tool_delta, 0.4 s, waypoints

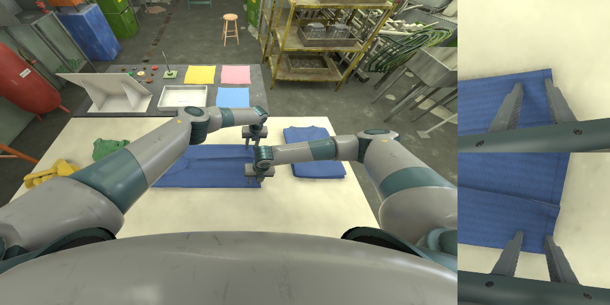R 134 759 290, 0 100 0, 100 0 0, 40. L 132 760 507, 0 100 0, 100 0 1, 40. Base. Head 0 58. Camera 1598, 0 85 53, 100 0 0

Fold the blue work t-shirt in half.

R500500505500500500500 L500500505500500500500 B500500500
